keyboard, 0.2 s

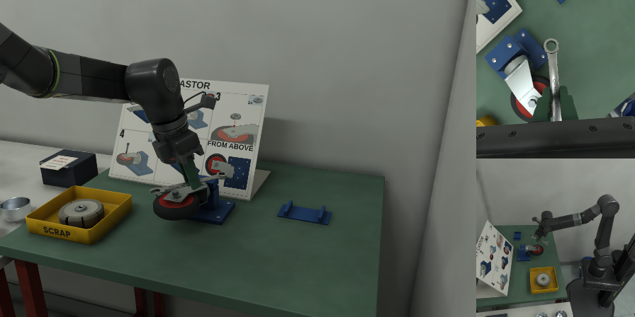R -94 383 810, 25 96 15, 56 -2 -83, 12. Base. Camera 518, 0 38 92, 100 0 0

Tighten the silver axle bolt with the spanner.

> a43 r2 s14 q9 l1 x12
